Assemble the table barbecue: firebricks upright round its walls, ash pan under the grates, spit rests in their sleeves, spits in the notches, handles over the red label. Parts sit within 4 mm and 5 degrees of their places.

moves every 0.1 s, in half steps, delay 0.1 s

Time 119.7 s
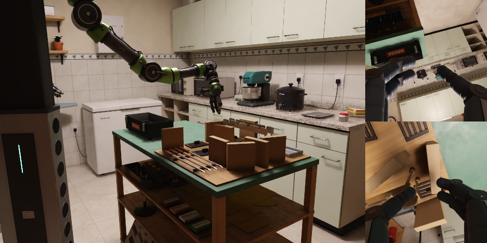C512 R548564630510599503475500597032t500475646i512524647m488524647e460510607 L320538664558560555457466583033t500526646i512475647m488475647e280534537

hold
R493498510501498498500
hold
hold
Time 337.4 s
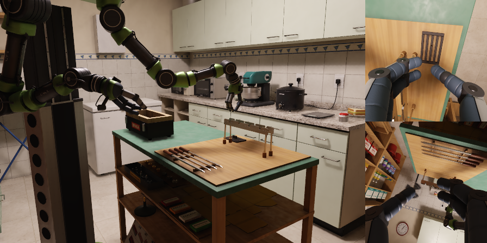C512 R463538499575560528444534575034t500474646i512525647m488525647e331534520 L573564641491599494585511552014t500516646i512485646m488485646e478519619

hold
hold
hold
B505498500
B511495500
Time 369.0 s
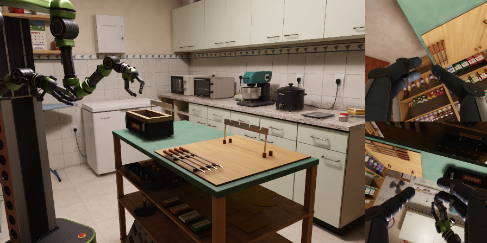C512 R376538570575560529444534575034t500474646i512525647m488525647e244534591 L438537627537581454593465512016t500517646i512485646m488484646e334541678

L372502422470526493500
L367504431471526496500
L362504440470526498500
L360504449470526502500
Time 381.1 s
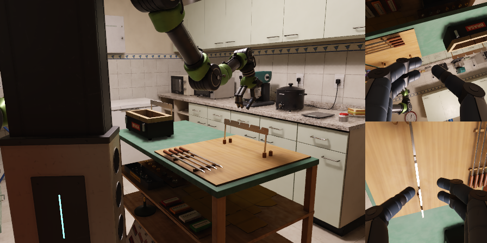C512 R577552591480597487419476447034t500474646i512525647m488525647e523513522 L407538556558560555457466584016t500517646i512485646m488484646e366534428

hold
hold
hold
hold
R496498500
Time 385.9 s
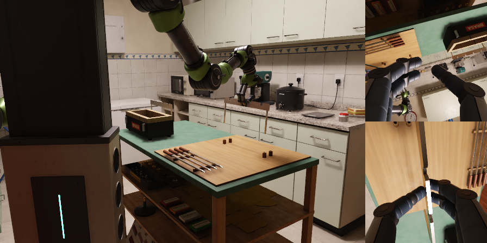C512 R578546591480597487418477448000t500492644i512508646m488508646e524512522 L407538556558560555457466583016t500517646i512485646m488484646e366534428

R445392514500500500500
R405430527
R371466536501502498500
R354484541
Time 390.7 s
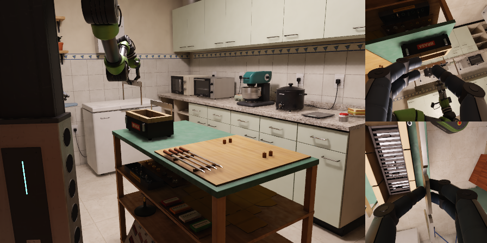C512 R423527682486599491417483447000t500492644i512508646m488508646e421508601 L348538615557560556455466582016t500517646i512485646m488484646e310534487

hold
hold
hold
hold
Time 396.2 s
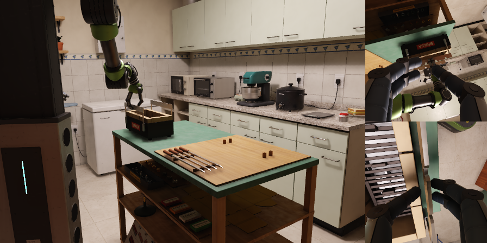C512 R425565682487599490416483448015t500484645i512515646m488515646e423516593 L348538615557560556455466582016t500517646i512485646m488484646e310534487

Rm500501500
R499496497
R499484497m500500501
R499468497
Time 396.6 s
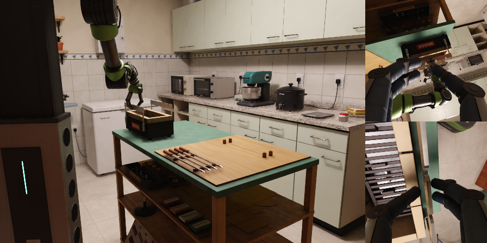C512 R425565682487599490416483448015t500483645i512516646m488516646e423516593 L348539615557560556455466582016t500517646i512485646m488484646e310534487

R501436498
R501408498503500499500
R500400496513498500500
R497408492528498503500
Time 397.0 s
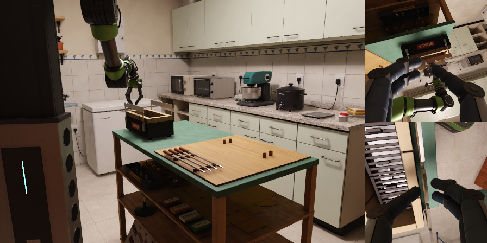C512 R425555683487599491416484448015t500483645i512516646m488516647e423516594 L348538615557560556455466582016t500517646i512485646m488484646e310534487

R494424481538494504500
R492436473543492504500
R487450460545488505500
R483460446544486507500
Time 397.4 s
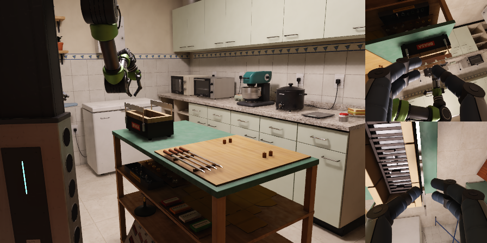C512 R424543681485598510418493443015t500483645i512516646m488516647e423521588 L348538615557560556455466582016t500517646i512485646m488484646e310534487

R480474431542482506500
R474486416540478505500
R467500404537476506500
R458508395537472508500
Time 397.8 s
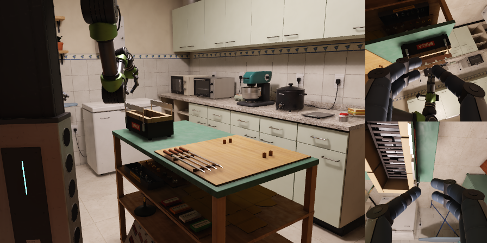C512 R421539671480593530424505435015t500483645i512516646m488516647e424531571 L348538615557560556455466582016t500517646i512485646m488484646e310534487

R450514393535470507500
R442514395532466508500
R435510399531464509500
R431506399530464511500
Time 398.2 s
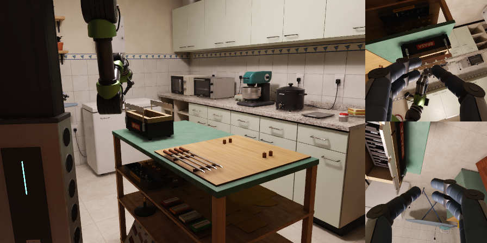C512 R412541655471586543435516425015t500483645i512516646m488516647e425540547 L348538615557560556455466582016t500517646i512485646m488484646e310534487

R427502397531464514500
R428498392530464516500
R427492385529466517500
R429488382528466519500
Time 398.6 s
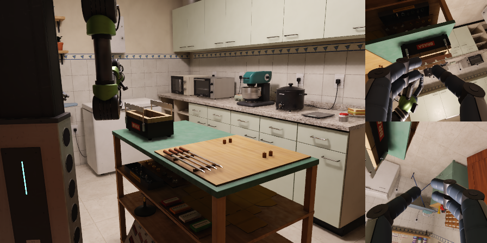C512 R401542640457576549449525417015t500483645i512516646m488516647e427541524 L348539615557560556455466582016t500517646i512485646m488484646e310534487

R433484377527468521500
R443482380525470522500
R460484412519480516500
R478490448511488510500
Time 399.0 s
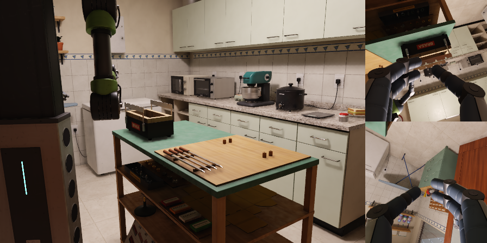C512 R390539621442563551461533414015t500483645i512516646m488516647e433537500 L348538615557560556455466582016t500517646i512485646m488484646e310534487

hold
hold
hold
hold
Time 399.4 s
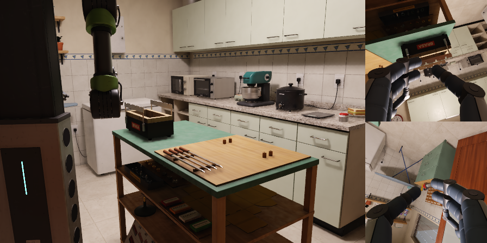C512 R388538617438560551463534414015t500483645i512516646m488516647e435534493 L348538615557560556455466582016t500517646i512485646m488484646e310534487

hold
hold
R501502498
hold
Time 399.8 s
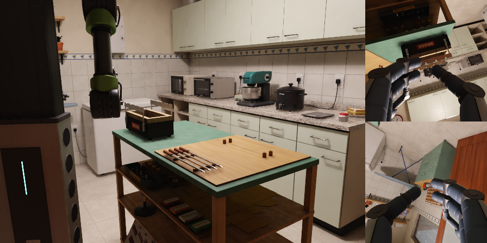C512 R388538617438560551463534414015t500483645i512516646m488516647e435534493 L348538615557560556455466582016t500517646i512485646m488484646e310534487

hold
hold
R500500500
R500500500
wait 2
B500500498
B501501492
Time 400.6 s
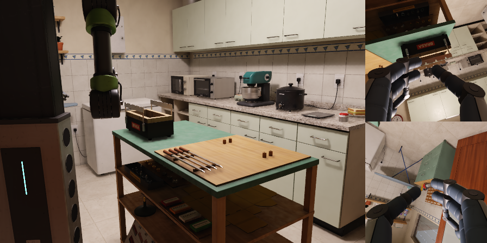C512 R388539617438560551463534414015t500483645i512516646m488516647e435534493 L348538615557560556455466582016t500517646i512485646m488484646e310534487

B501502482
B502503472
B502504463
B503505455
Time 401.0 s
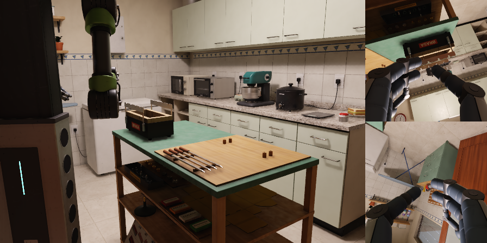C512 R392539617440560553459534416015t500483645i512516646m488516647e434534490 L352538617560560553459466584016t500517646i512485646m488484646e309534491

B504506447
B505507439
B505507432
B505508426
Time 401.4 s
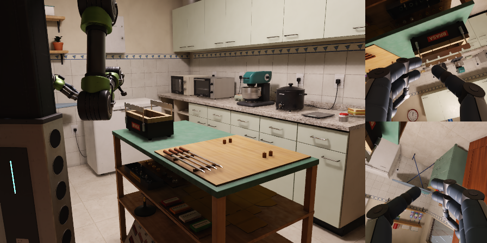C512 R406538614449560562447534423015t500483645i512516646m488516647e428534483 L366538620567560544472466590016t500517646i512485646m488484646e305534502

B506508422
B506509419
B507509416
B506509414
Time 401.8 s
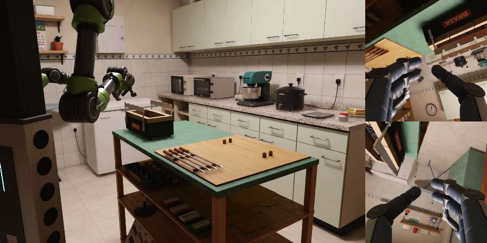C512 R425538606464560571431534436015t500483645i512516646m488516647e418534473 L388538621575560528492466594016t500517646i512485646m488484646e302534519

B507509414
B506509415
B506509417
B506508420
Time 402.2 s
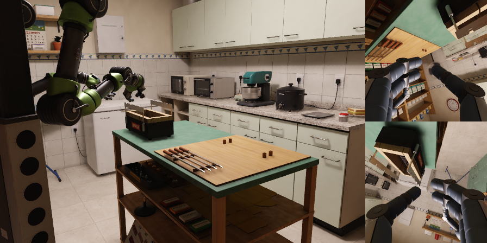C512 R444539593482560578418534455015t500483645i512516646m488516647e405534466 L412538616580560509515466593016t500517646i512485646m488484646e303534539

B506508425
B505508430
B504507436
B504506443
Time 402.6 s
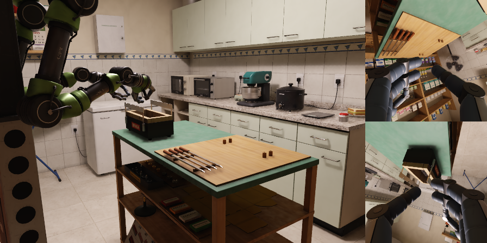C512 R458539578500560580410534474015t500483645i512516646m488516647e392534462 L431538608580560491535466587016t500517646i512485646m488484646e309534555

B504505451
B503505459
B502504468
B502503478
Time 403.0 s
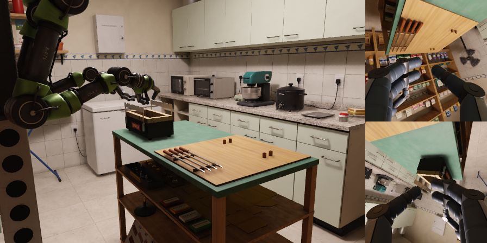C512 R465539566512560579407534488015t500483645i512516646m488516647e383534461 L443538599577560480548466581016t500517646i512485646m488484646e314534566

B501501487
B500500494
B499501492
B499502484
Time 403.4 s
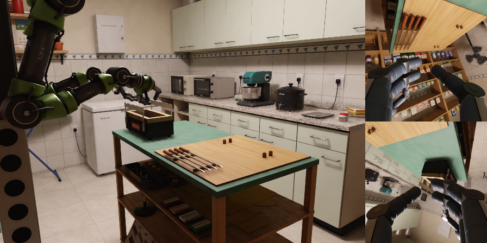C512 R467539562515560579406534492015t500483645i512516646m488516647e380534461 L446538596576560476551466579016t500517646i512485646m488484646e316534569

B499503473
B498504464
B497506455
B497507447
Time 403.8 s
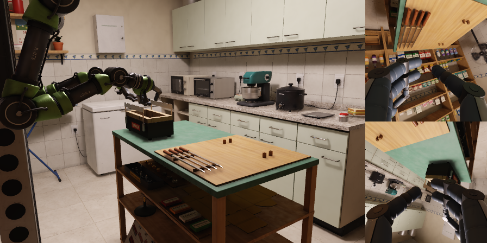C512 R469539555521560577406534498015t500483645i512516646m488516647e375534461 L450538591575560471557466575016t500517646i512485646m488484646e318534572

B497508440
B496508433
B495509427
B496509422
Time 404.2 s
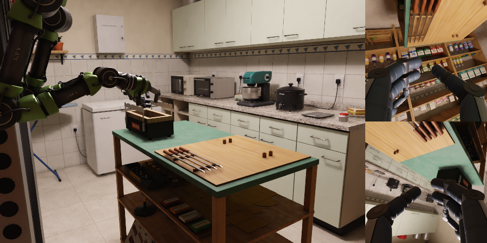C512 R470539539533560573407534514015t500483645i512516646m488516647e361534461 L458538577569560459568466564016t500517646i512485646m488484646e324534581

B496510419
B496510416
B495511415
B495511414
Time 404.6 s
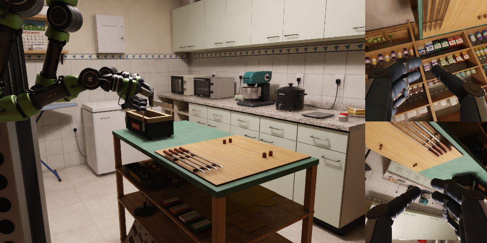C512 R467539516549560563413534535015t500483645i512516646m488516647e344534466 L464538556557560444581466547016t500517646i512485646m488484646e335534591

B495510415
B496510417
B496510421
B496509425
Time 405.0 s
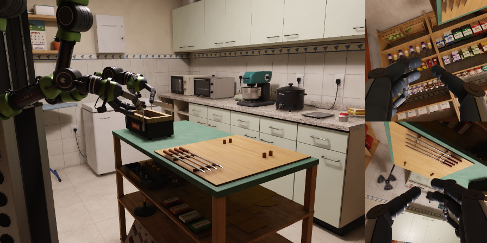C512 R458538494563560549424534555015t500483645i512516646m488516647e327534475 L465538534542560432590466526016t500517646i512485646m488484646e349534598

B496508431
B496508437
B496507444
B497506452
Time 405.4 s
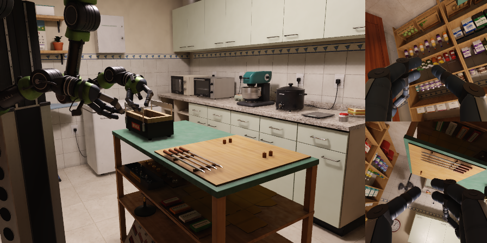C512 R447539478572560536437534569015t500483645i512516646m488516647e315534486 L462538515528560425594466507016t500517646i512485646m488484646e361534602

B498505461
B498504470
B499502479
B500501489
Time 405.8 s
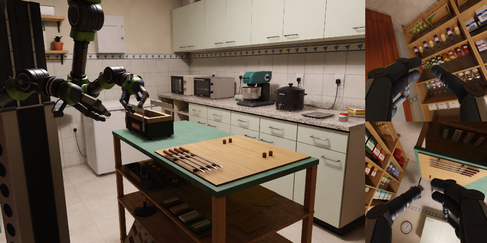C512 R439538469575560527446534576015t500483645i512516646m488516647e308534493 L459538505518560422594466496016t500517646i512485646m488484646e369534603

hold
hold
hold
hold
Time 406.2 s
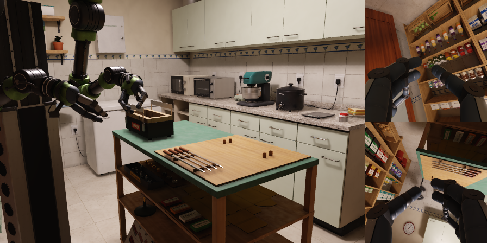C512 R438539468576560525447534578015t500483645i512516646m488516647e308534494 L458538503517560422594466494016t500517646i512485646m488484646e370534603

L524498501514498498500
L553496503528494499500
L579494509538488500500
L592496519542484502500
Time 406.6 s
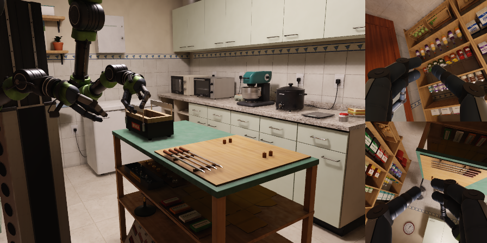C512 R438538468576560525447534578015t500483645i512516646m488516647e308534494 L462538503518566427594466493016t500517646i512485646m488484646e373535600

L597498535542480506500
L597498548541476508500
L594498562539474511500
L589498571537472515500
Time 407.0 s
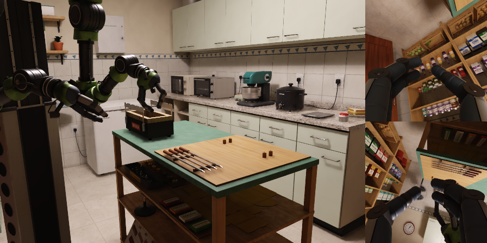C512 R438539468576560525447534578015t500483645i512516646m488516647e308534494 L478539509523581445595470496016t500517646i512485646m488484646e386540587

L584500582534470518500
L580500589533468519500
L573500594530466520500
L567500600529466522500
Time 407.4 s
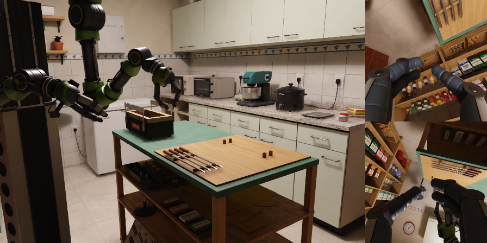C512 R438539468576560525447534578015t500483645i512516646m488516647e308534494 L491539521522591465597479506016t500517646i512485646m488484646e399541577

L560506606526466525500
L554512612523464525500
L546522619520464526500
L540532622517464527500
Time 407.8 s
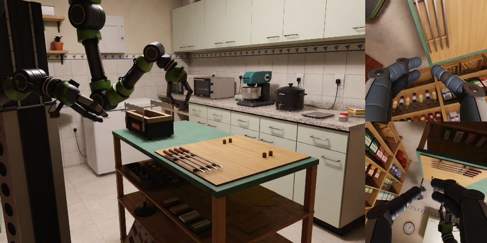C512 R438539468576560525447534578015t500483645i512516646m488516647e308534494 L501541538515597481597490522016t500517646i512485646m488484646e411540572

L532538629516464531500
L526542631513464532500
L518544634513462532500
L510542627511464531500
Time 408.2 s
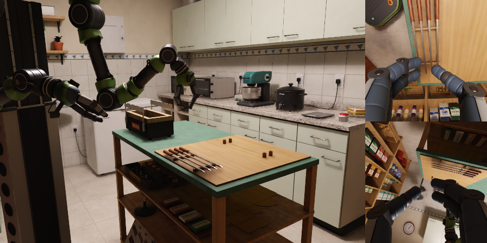C512 R438539468576560525447534578015t500483645i512516646m488516647e308534494 L507547558501600490591503540016t500517646i512485646m488484646e419539573

L503530594509474523500
L499516554
hold
hold
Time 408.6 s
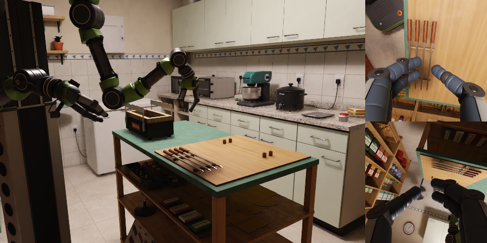C512 R439539468576560525447534578015t500483645i512516646m488516647e308534494 L508552572490599494584512553016t500517646i512485646m488484646e424538575

L497498501
hold
L499504497t500499499
L507532486t500495498i500502499m500502499
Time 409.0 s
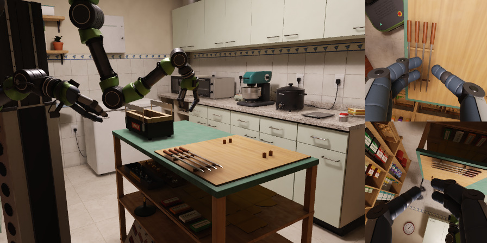C512 R438539468576560525447534578015t500483645i512516646m488516647e308534494 L508552573490599494584511553016t500517646i512485646m488484646e424538575

L517566471t500499500i500499500m500499500
L525592457t500497500i500501500m500502500
L529604449t500496498i500503499m500504499
L529608448t500493497i500505498m500506498
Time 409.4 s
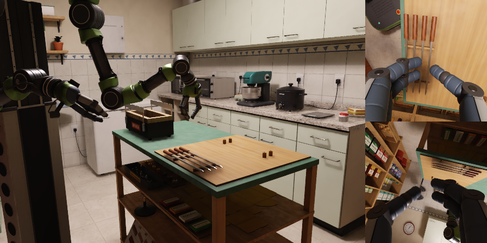C512 R438539468576560525447534578015t500483645i512516646m488516647e308534494 L511562568490599494584512553012t500514645i512485646m488485646e423538575

L529610448499500497500t500503501i500500501m500500501
L531610449
L531608449i500497502
L530608450499498497500
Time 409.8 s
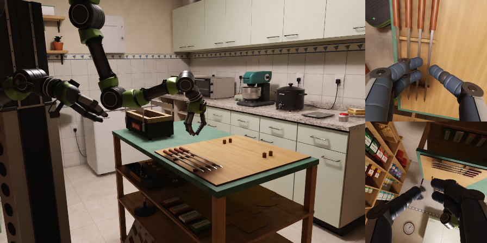C512 R438539468576560525447534578015t500483645i512516646m488516647e308534494 L516579560490599494584511553011t500515645i512486646m488486647e423538573

L528606451m500499500
L521592464
L513574475
L504558488
